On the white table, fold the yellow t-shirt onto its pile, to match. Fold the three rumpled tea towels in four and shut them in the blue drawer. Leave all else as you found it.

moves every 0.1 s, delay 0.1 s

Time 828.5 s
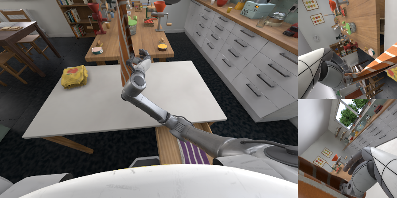C553 R482575383450499587587500550031t515527634i525575636m506575635r489575631e541632296 L472519382407537504493492401000t518452633i526441635m506445634r489448632e459470292

Lt501483493
Lt501483493
Lt501483492
R500500499i500499499m500501500r500498500 Lt501483492
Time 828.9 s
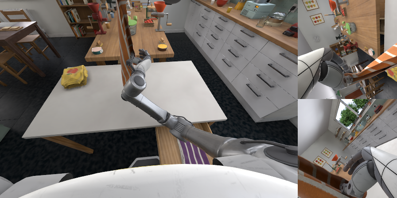C553 R482575383450500587587500550031t515527634i525575636m506575635r489575631e541632296 L472519382407537504493492401000t518452633i526441635m506445634r489448632e459470292

R500502498t500505499i500496499m500499500r500495500 Lt501483492
R501504498t500499500i500499500m500500501r500499500 Lt501483492
R501507498t500502500m500499500r500501500 Lt501483493
R502508498t500507498i500497499m500498499r500498500 Lt501483493
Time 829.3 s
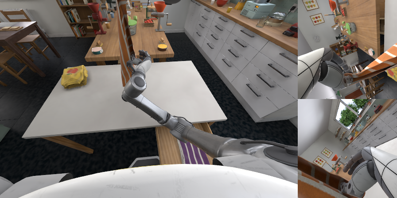C553 R482577383450500587587500550029t515528634i525573635m506575636r489573631e542633295 L472519382407537504493492401000t518452633i526441635m506445634r489448632e459470292

R502508498t500500501i500499500m500498500r501500500 Lt501483492
R502508498t500504499i500497499m500498499r500497500 Lt501483492
R501509498t499496502i500502501m500500501r500502500 Lt501483492
R501508498t500498501m500500501 Lt501483492
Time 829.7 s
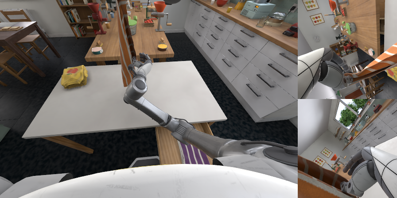C553 R483581382450500587587500550024t516532633i525571635m506573635r489571631e544634292 L472519382407537504493492401000t518452633i526441635m506445634r489448632e459470292

R501507499m500500501r500502500e504501500 Lt501483492
R501506499t500499500e504500501 Lt501483493
R500504499e502500500 Lt501483493
R500502498e501500500 Lt501483493
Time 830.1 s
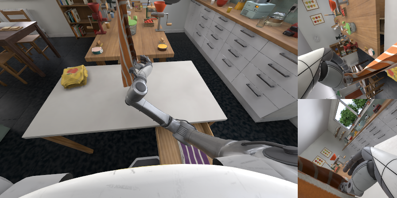C553 R483584382450500587587500550028t515529634i525573635m506573636r489573631e545635292 L472519382407537504493492401000t518452633i526441635m506445634r489448632e459470292

R500501498 Lt501483492
Lt501483492
Lt501483492
Lt501483492
Lt501483492
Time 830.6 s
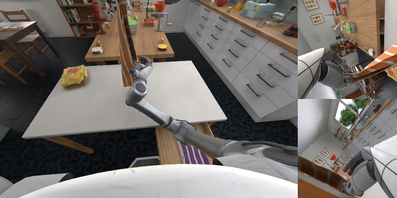C553 R483584382450500587587500550028t515529634i525573635m506573636r489573631e546635291 L472519382407537504493492401000t518452633i526441635m506445634r489448632e459470292

Lt501483492
Lt501483493
R499499499499501500500t500503500i500497500m500497500r500497500 Lt501483493
R496500501t500506499i500497499m500498499r500493500 Lt501483492
R495501501t500501500i500499500r500499500 Lt501483492
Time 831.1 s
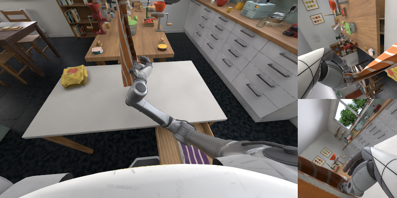C553 R483584382450500587587500550027t515529634i525572636m506572636r489573631e545635291 L472519382407537504493492401000t518452633i526441635m506445634r489448632e459470292

Rt500503499i500498499m500498499r500498500 Lt501483492
Rt501509498i499495499m500497500r500496500 Lt501483492
Rt501516495i499491498m500495499r500495500 Lt501483492
Rt501515496i499492498m500496499 Lt501483492
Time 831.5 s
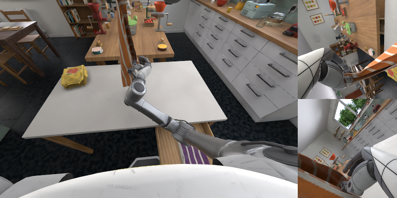C553 R482585383451500587587500549014t516537633i524567634m506569635r489567632e544635292 L472519382407537504493492401000t518452633i526441635m506445634r489448632e459470292

Rt500508498m500496499r500498500 Lt501483493
Rt500508497i500494498m500496499r500498500 Lt501483493
Rt500508497m500496499r500497500 Lt501483493
Rt500509496i499493498m500496499 Lt501483492
